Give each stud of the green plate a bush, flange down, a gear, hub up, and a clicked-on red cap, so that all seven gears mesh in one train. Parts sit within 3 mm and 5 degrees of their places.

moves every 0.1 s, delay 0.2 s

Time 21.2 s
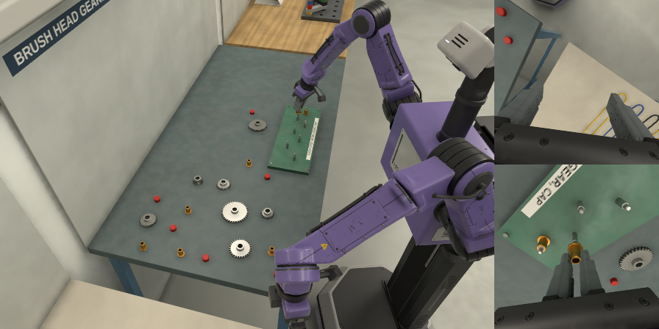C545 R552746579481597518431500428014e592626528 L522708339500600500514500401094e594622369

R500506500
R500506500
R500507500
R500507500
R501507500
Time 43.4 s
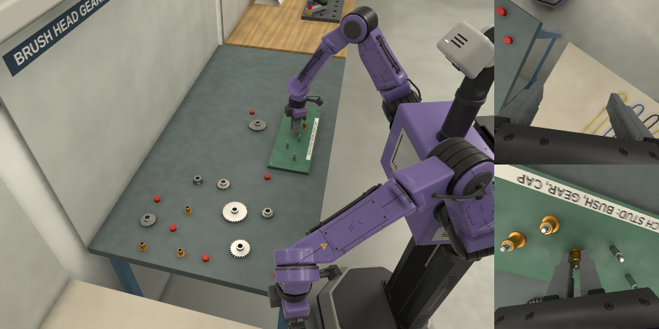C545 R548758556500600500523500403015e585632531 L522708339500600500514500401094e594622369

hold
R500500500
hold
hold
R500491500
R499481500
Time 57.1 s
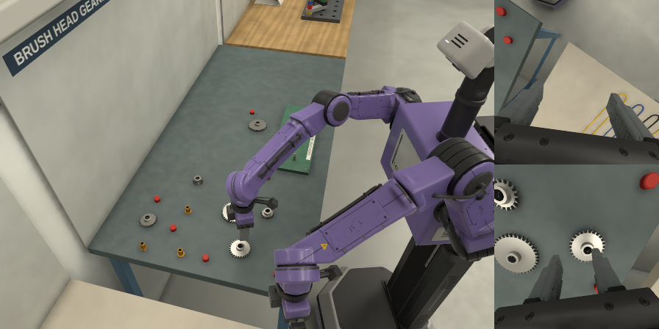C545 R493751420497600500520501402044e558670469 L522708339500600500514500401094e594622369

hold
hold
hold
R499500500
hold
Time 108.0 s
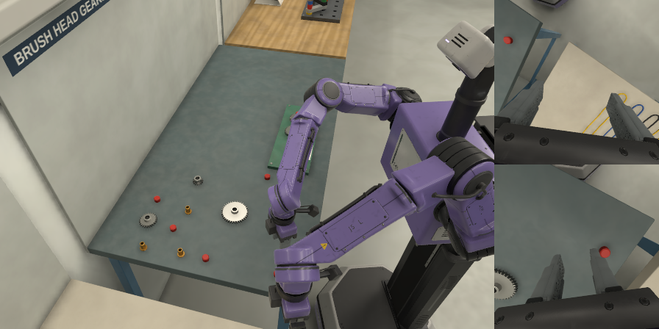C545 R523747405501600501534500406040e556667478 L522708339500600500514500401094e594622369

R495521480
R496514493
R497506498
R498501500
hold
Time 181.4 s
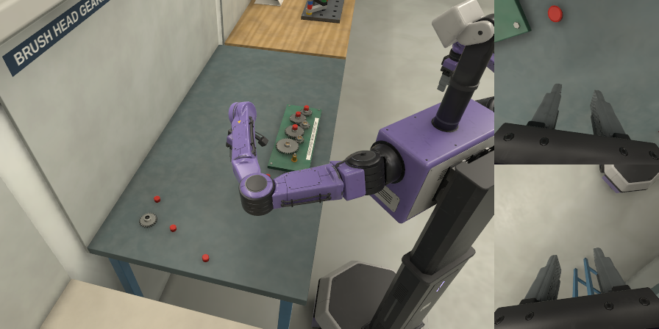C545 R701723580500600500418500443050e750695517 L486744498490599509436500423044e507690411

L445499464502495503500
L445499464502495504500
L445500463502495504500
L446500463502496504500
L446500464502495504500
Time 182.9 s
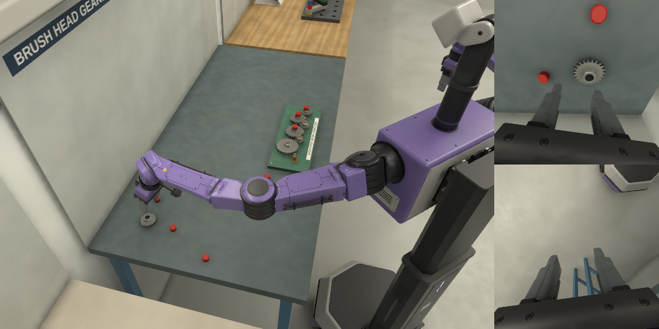C545 R701723580500600500418500443050e749696517 L413750449474595515453501412044e506692413

hold
hold
hold
L500500500
L500501500
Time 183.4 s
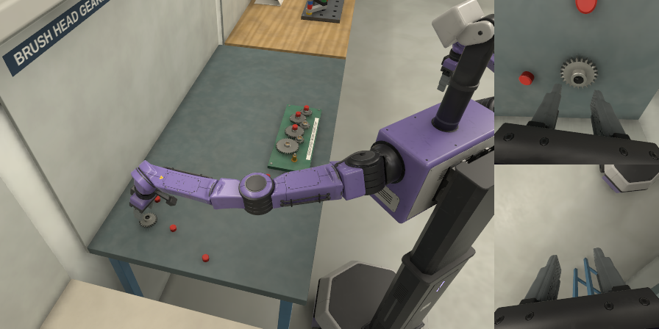C545 R701723580500600500418500443050e750696517 L411754448473595514454500411044e506693416

L501507500
L502514499
L502519499
L502519499
L502513500
hold
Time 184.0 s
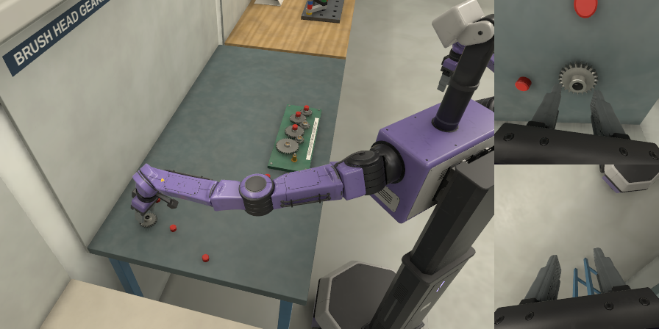C545 R701723580500600500418500443050e750696517 L412759448473595514454500411044e506695416

L500500500
L500499499500500500460
L500500500500500500460
L500500500500500500460
L500500500500500500490
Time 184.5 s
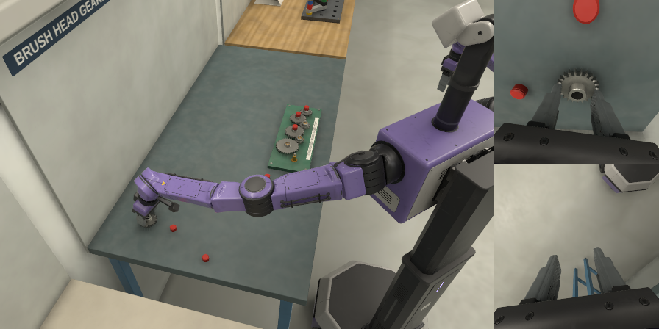C545 R701723580500600500418500443050e750696517 L412761448473595514454500411030e506696416

L500498500500500500490
L501489500500500500490
L503478502
L513464507501502500500
L524456513501504500500
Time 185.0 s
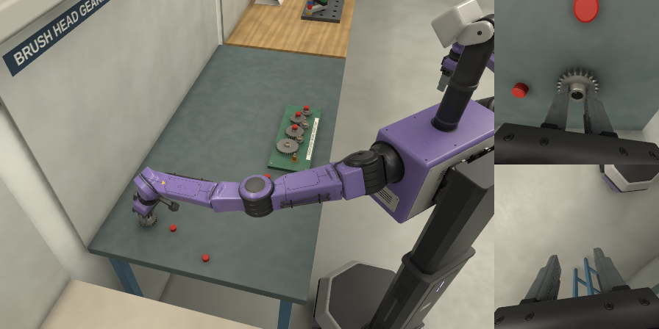C545 R701723580500600500418500443050e749696517 L412758448473595514454500411025e506694414

L538457519500507500500
L547465523500508500500
L553475527500509499500
L556483529501509499500
L557491530500510499500
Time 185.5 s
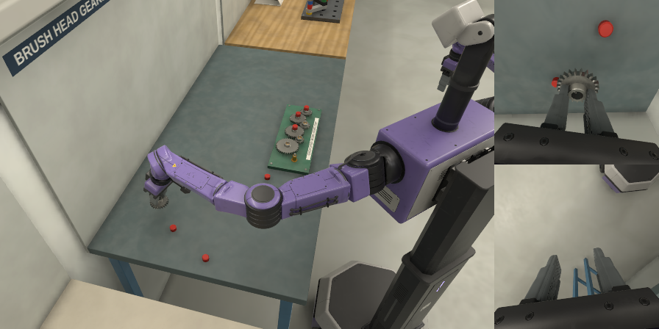C545 R701723580500600500418500443050e749695517 L428742457473595517446499416025e511685397

L558496530500510499500
L559498531500510499500
Re500501500 L559500531500510499500e505492492
L559500531500510499500
L558500530500510499500
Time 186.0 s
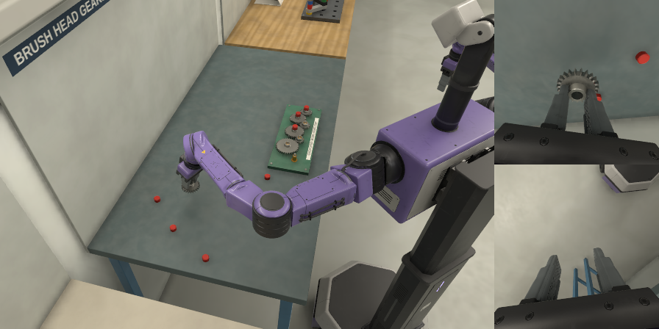C545 R701723580500600500418500443050e749696517 L455739470476595521434499425025e514682389

L558499531501510499500
L558499531500510499500
L559500531500511499500
L559499531500510500500
L559500531500510500500
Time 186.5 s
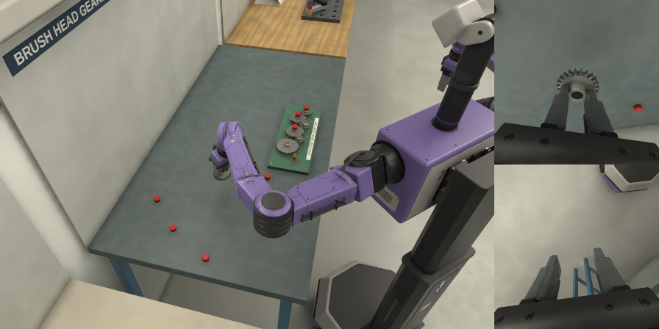C545 R701723580500600500418500443050e749696517 L481739484480595524423500436025e514682390

L558499530500510500500
L558500530500510499500
L558499530500510499500
L558500530500510499500e490520534
L558499530500510500500e490522539
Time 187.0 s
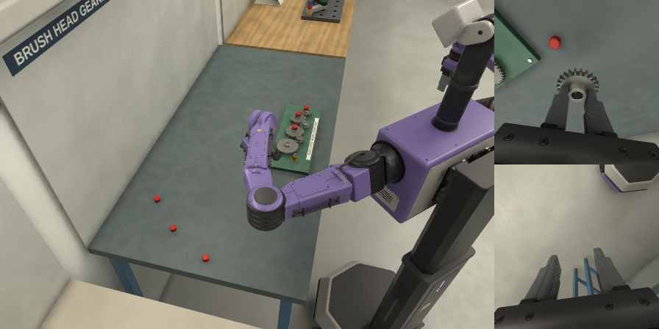C545 R701723580500600500418500443050e749696517 L507739498484595526414500449025e509686400

L558500529501510500500
L557500530501510500500
L555505528501509499500
L551511526500509499500
L537517519e502517533
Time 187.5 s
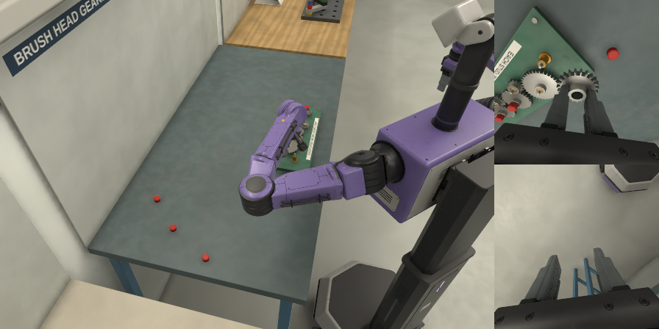C545 R701723580500600500418500443050e749696517 L534740512489595529407500463025e506695420

L522519511500504500500e503516519
L509514503
L502506500
L500501499
hold
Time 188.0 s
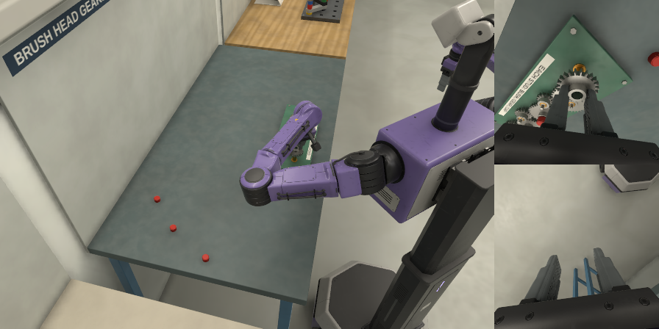C545 R701723581500600500418500443050e749696517 L544747517491595529405500469025e507701429

hold
L500500500
L500503500
L500505500
L500506500
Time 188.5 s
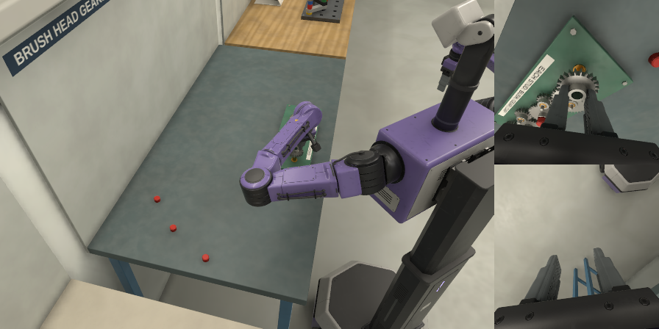C545 R701723581500600500418500443050e749696517 L544747517491595529405500469025e507701429

L500506500
L500506499
L500506499
L500506499
L500506500
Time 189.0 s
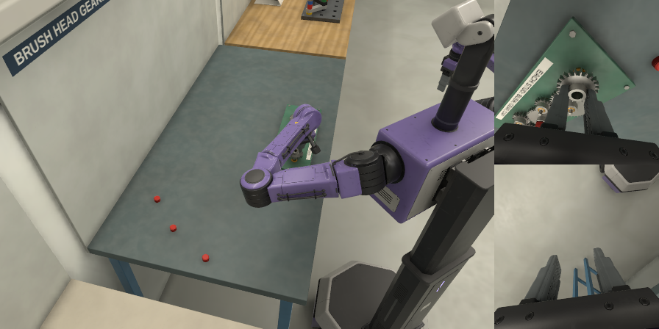C545 R701723581500600500418500443050e749696517 L544750517491595530405500469025e507702429

L500506500
L500506500
L500506500
L500506499
L500506499
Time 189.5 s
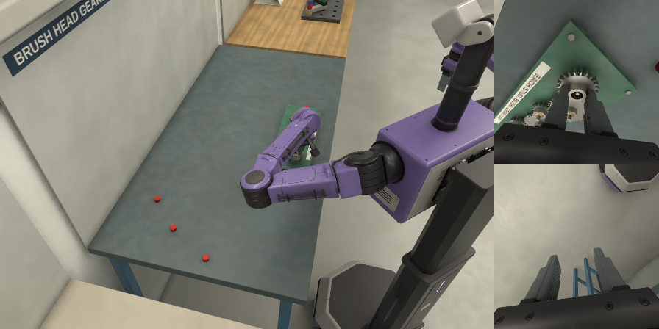C545 R701723580500600500418500443050e749696517 L544754517491595529405500469025e507703428

L500506500
L500506500
hold
hold
hold
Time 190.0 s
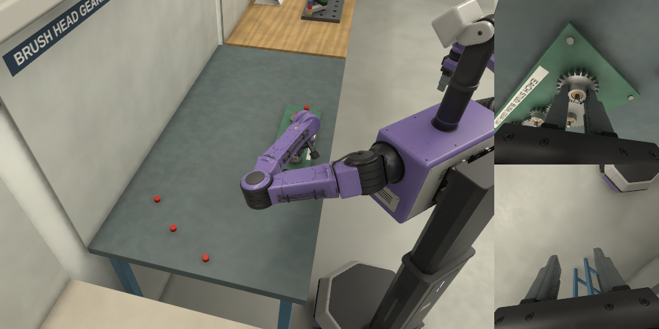C545 R701723580500600500418500443050e749696517 L544756517491595529405500469025e507704428

L500501500500500500515
hold
hold
hold
L500495500
L500485500
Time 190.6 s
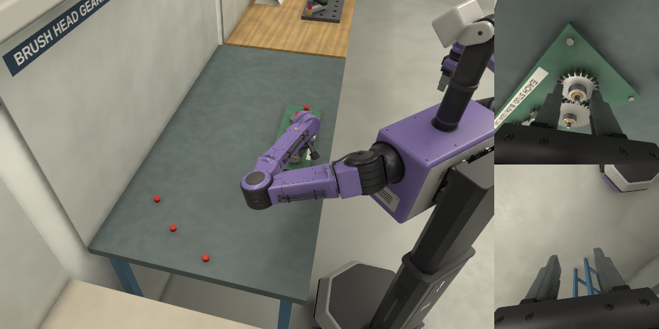C545 R701723580500600500418500443050e749696517 L544757517491595530405500469040e507704428

L493475497500499500500e499492498
L480469492500496500500
L464472487500493500500
L450480483500491500500
L443490480499490500500
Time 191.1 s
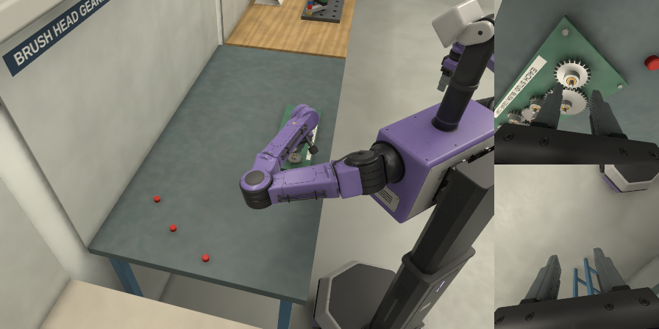C545 R701723581500600500418500443050e749696517 L538746515489595529406500465040e506699424

L440497479499489500500
L440499479499489500500
L440500478500489500500
L440500478500489500500
L440500478500489500500
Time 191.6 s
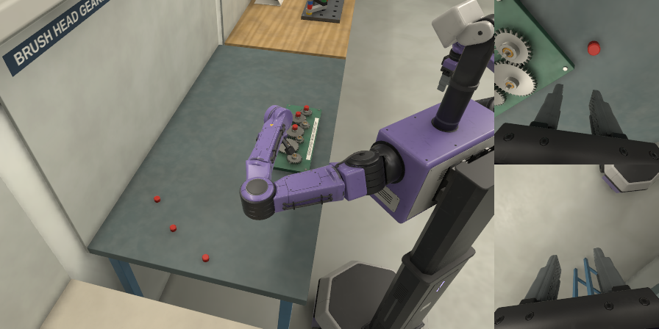C545 R701723580500600500418500443050e749696517 L511744506485595526413500450040e507691408

L440500478500489500500
L440500478500489501500
L440500478500489501500
L441500479499489501500
L441500479499489500500
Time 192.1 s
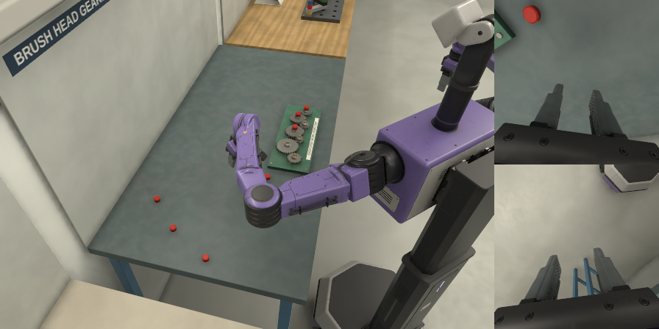C545 R701723580500600500418500443050e749696517 L483744496481595523423500436040e509687400

L441500479500489500500
L440500478500489500500
L440500478500489500500e498506509
L441500478500489500500e497509513
L441500479500489501500e495511518
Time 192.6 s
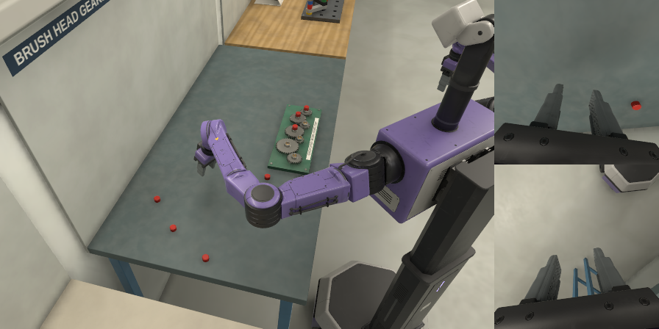C545 R701723580500600500418500443050e749696517 L459744486478596520434501425040e509687401

L441501479499489501500
L441503479499489501500
L442508480500490501500
L446514481500490501500
L456521485500492501500
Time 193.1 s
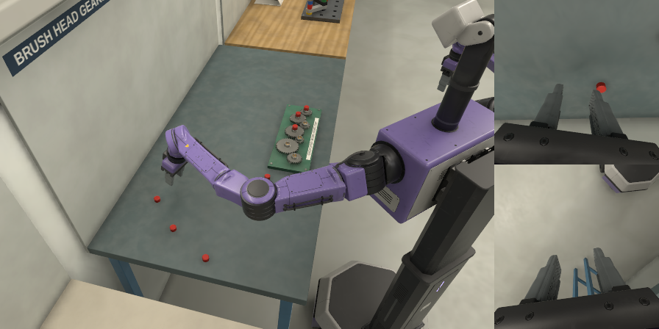C545 R701723580500600500418500443050e749696517 L431745476476596515448500414040e507691410

L471524490499494501500
L485521496
L495512499
hold
hold
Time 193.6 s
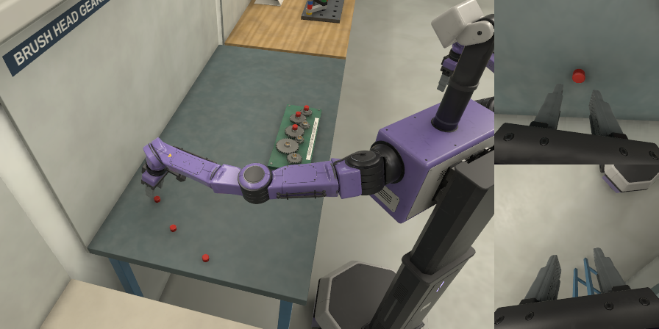C545 R701723581500600500418500443050e749696517 L416754471474596512457500410040e506695427

hold
hold
L499510500
L499519500
L499526500501500500500
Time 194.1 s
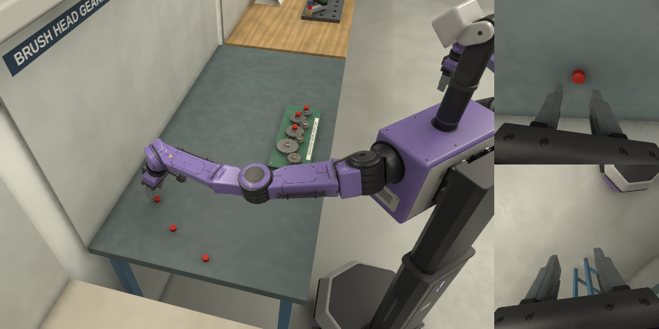C545 R701723580500600500418500443050e749696517 L416755471474596512457500410040e506695427

L499524500
L500516500
L501508500
L500501500
L500499499500500500460
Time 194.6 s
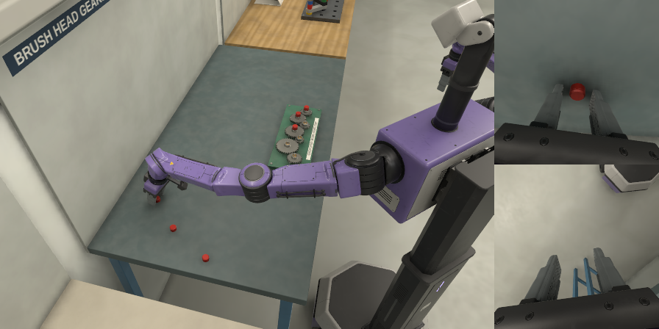C545 R701723580500600500418500443050e749696517 L416764471474596513457501410040e506698430

L500499500
hold
hold
L500498500
L501489501e500500495
L503477502
